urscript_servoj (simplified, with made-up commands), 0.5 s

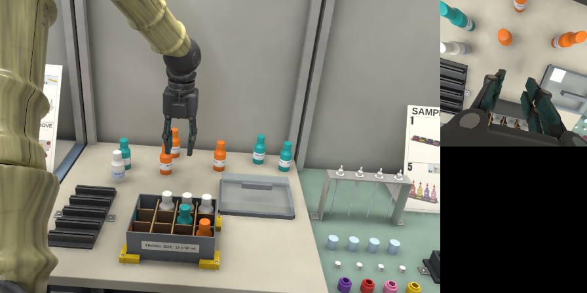R joints 136 5 -36 96 28 -48 -28, 700 -575 142, 0 0 -100, -38 -92 0, 42. Torso joints 593. Camera -192 -316 639, 81 -34 -47, -35 -93 7
servoj([2.3746, 0.0955, -0.6329, 1.6721, 0.4951, -0.8415, -0.4937])
rq_move(159)
set_torso([0.593])

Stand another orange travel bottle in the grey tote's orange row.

servoj([2.2597, 0.0884, -0.6076, 1.4517, 0.5089, -0.9407, -0.3981])
